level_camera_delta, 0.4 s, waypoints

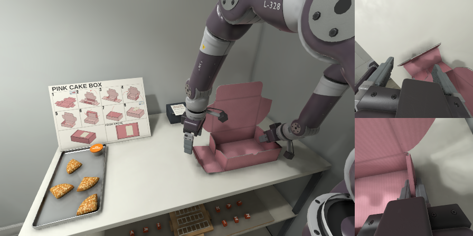R 395 513 639, -16 74 65, 97 0 24, 13. L 56 420 512, -2 99 12, 41 -10 91, 92. Base. Camera 1418, 0 53 85, 100 1 0

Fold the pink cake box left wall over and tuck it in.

R500504500499500500493 L523507524492590497499 B500500500
